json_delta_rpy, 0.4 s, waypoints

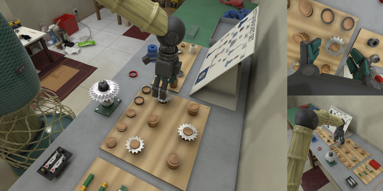R 844 -47 75, -2 0 -100, 31 95 0, 86. Camera 838 -535 546, -10 68 -73, 99 14 -1

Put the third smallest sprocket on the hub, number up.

{"arm": {"position": {"x": 3.3, "y": -0.6, "z": -33.8}, "rotation": {"roll": 0.1, "pitch": -0.4, "yaw": -0.1}}}
